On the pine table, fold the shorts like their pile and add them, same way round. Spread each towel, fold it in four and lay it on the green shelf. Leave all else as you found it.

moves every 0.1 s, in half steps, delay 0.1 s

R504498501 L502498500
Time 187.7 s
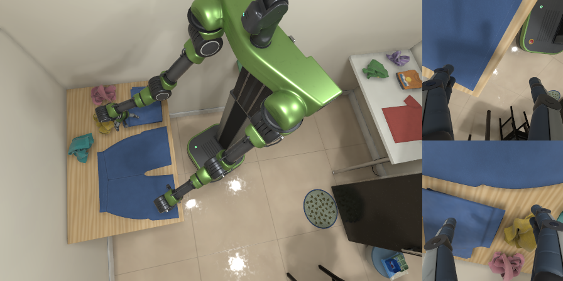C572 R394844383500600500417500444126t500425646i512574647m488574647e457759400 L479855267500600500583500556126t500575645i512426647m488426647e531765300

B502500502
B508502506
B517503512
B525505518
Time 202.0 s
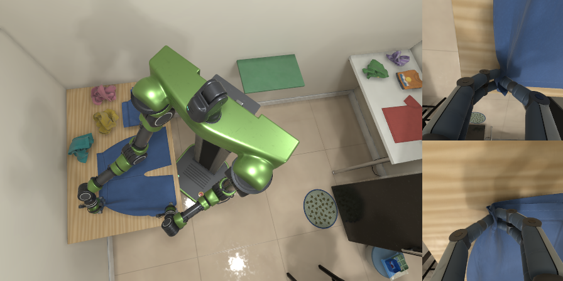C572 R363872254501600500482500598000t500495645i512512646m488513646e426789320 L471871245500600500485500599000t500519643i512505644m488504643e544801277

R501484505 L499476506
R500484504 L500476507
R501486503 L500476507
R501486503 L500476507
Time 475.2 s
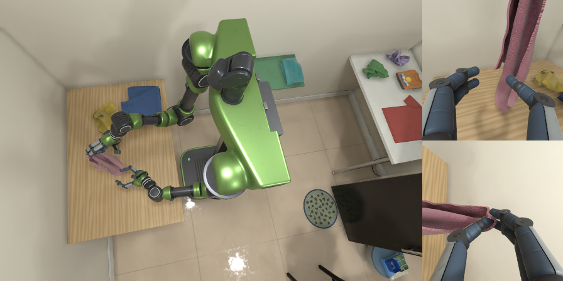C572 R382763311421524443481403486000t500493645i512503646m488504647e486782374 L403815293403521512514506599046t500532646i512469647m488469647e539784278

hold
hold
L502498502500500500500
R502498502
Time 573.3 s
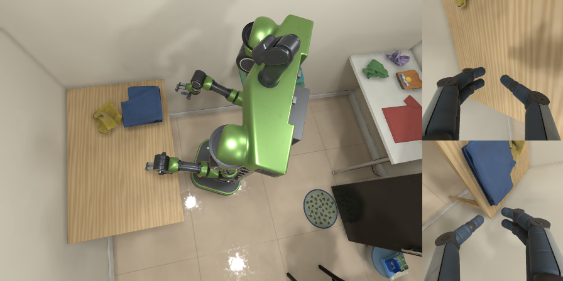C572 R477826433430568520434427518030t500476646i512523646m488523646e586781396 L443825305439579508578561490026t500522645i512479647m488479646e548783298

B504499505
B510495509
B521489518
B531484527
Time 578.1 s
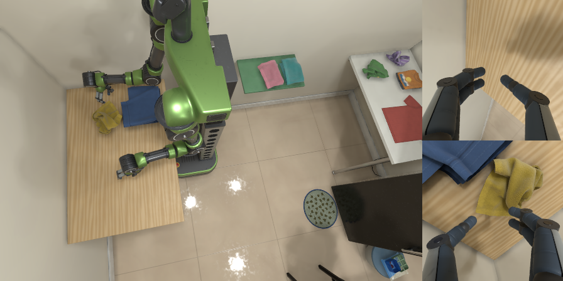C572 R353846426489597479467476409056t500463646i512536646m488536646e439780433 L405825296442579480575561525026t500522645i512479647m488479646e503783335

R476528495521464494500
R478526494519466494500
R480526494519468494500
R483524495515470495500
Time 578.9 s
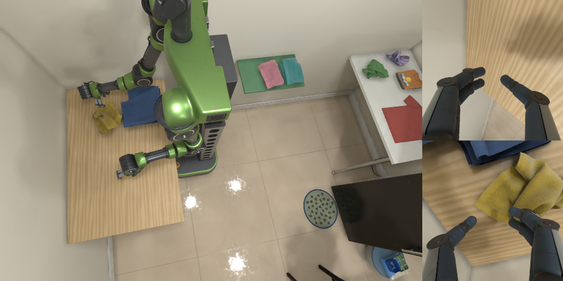C572 R347854425500600496499496400056t500463646i512536646m488536646e429776428 L405825296442579480575561525026t500522645i512479647m488479646e503783335

hold
R502504502 L502504500
R500516502e498516500 L502516500e498518498
R500532500e498534500 L502532500e498534498
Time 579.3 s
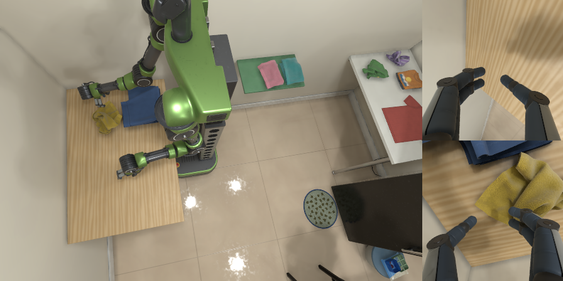C572 R347854425500600496500496400056t500463646i512536646m488536646e429776428 L405826296442579480575561525026t500522645i512479647m488479646e503783335

R502542500e500548500 L502542500e498548498
R502540500e500544500 L500538500e498544498
L500524502
L502512502
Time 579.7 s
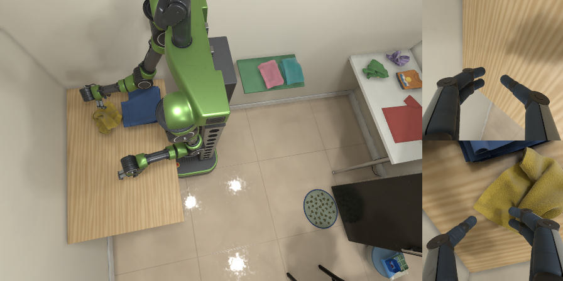C572 R347861425500600496500496400056t500463646i512536646m488536646e429782428 L405832296442579480575561525026t500522645i512479647m488479646e503789335

hold
R502500502
hold
hold
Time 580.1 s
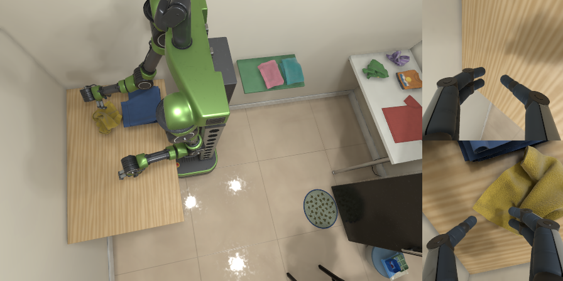C572 R347861425500600496500496400056t500463646i512536646m488536646e429783428 L405833296442579480575561525026t500522645i512479647m488479646e503790335

R502510500
R502520500
R502530500
R502536500500500502500
R502540500
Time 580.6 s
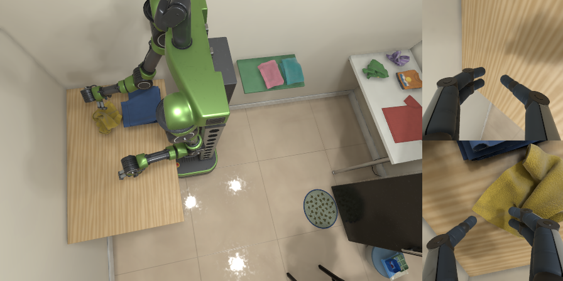C572 R347864425500600496500496400056t500463646i512536646m488536646e428783428 L405833296442579480575561525026t500522645i512479647m488479646e503790335

R504540499
R502540500
R502538500
R502538502
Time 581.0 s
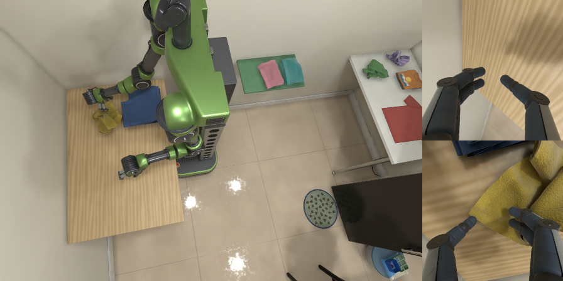C572 R347871425500600496500496400056t500463646i512536646m488536646e425782427 L405833296442579480575561525026t500522645i512479647m488479646e503790335

R502532502
R502522502
hold
hold
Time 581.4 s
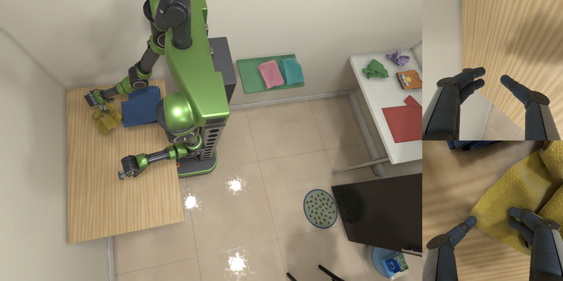C572 R347876425500600497500497400055t500464645i512536646m488536646e422780426 L405833296442579480575561525026t500522645i512479647m488479646e503790335

hold
hold
Rt500505500i500495500m500495500
hold
hold
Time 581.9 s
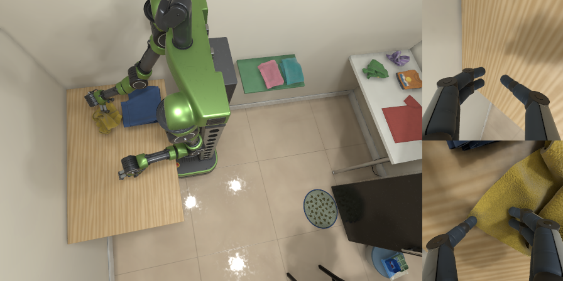C572 R347876425499600497499497400055t500464645i512535646m488535646e422780426 L405833296442579480575561525026t500522645i512479647m488479646e503790335

Rt500505500i500495500m500495500
Ri500495500m500495500
Rt500504500i500495500m500495500
Rt500504500i500495500m500495500
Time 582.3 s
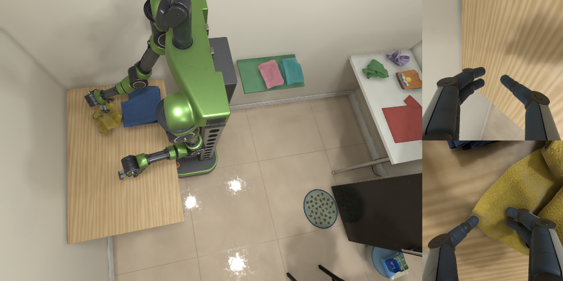C572 R347876425499600497500497400047t500467645i512531647m488531647e422780426 L405833296442579480575561525026t500522645i512479647m488479646e503790335

R504506499t500504500i500495500m500495500
Ri500495500m500495500
Rt500504500i500495500m500495500
Ri500495500m500495500
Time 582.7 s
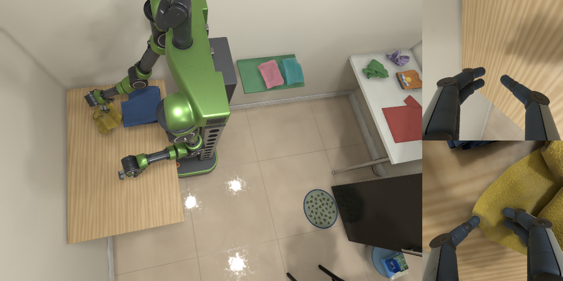C572 R347876425499600497500497400040t500469645i512526647m488526646e422780426 L405833296442579480575561525026t500522645i512479647m488479646e503790335

Rt500504500i500495500m500495500
Rt500499501i500495500m500495500
Ri500495500m500495500
Ri500495500m500495500
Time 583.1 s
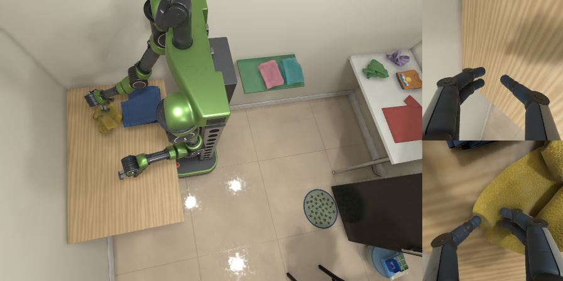C572 R347876425499600497500497400032t500471645i512520647m488520646e422780426 L405833296442579480575561525026t500522645i512479647m488479646e503790335

Ri500495500m500495500
Ri500495500m500495500
Ri500495500m500495500
Ri500495500m500495500
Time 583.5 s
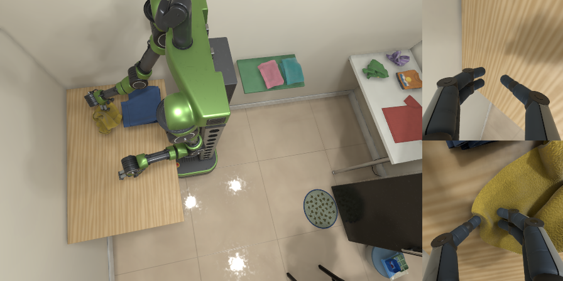C572 R347876425499600497500497400028t500471645i512515647m488515647e422780426 L405833296442579480575561525026t500522645i512479647m488479646e503790335

Ri500495500m500495500
Ri500495500m500495500
Ri500495500m500495500
Ri500495500m500495500
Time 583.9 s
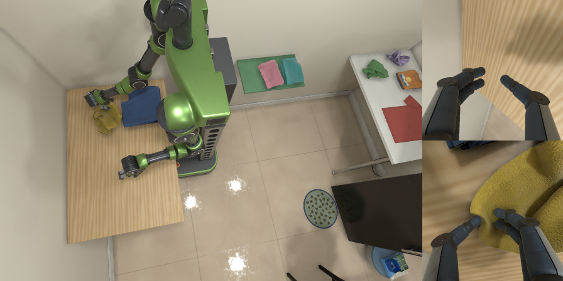C572 R347876425499600497500497400023t500471645i512510647m488510647e422780426 L405833296442579480575561525026t500522645i512479647m488479646e503790335

Ri500495500m500495500
Ri500495500m500495500
Ri500494500m500495500
Rt500501500i500499500m500499500
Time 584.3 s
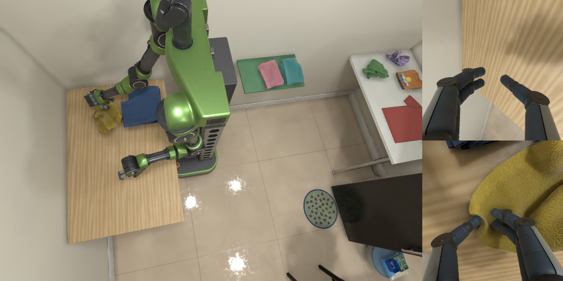C572 R347876425499600497500497400017t500470645i512505647m488505647e422780426 L405833296442579480575561525026t500522645i512479647m488479646e503790335

Rt500514496i500491495m500491495
Rt500526491i500483490m500483490
Rt500532486i500478486m500478486
Ri500482489m500481489
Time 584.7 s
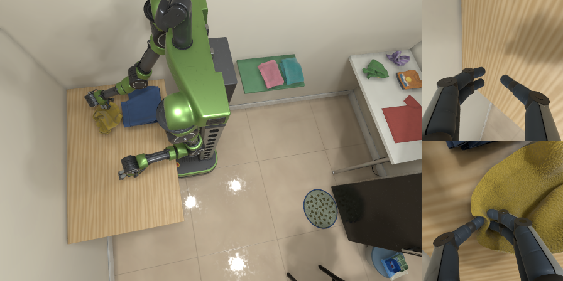C572 R347876425499600497500497400001t500480643i512497643m488498644e422780426 L405833296442579480575561525026t500522645i512479647m488479646e503791335

hold
Rt500524489
hold
Ri500482490
hold
Rm500481489
hold
Rt500525488i500482489
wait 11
R504494499
R504484497
